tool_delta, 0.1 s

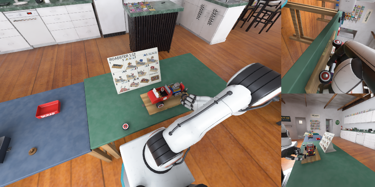R 359 687 481, -33 46 82, -93 0 -37, 43, tips 21 21 176, 22 109 178, 9 62 106, -14 57 94, -31 55 85. Base. Camera 733, 0 79 61, 100 0 0

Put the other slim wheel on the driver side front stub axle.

R500500500500500500496t501503500i500500500m499500500r499500500l500500500 B500500500
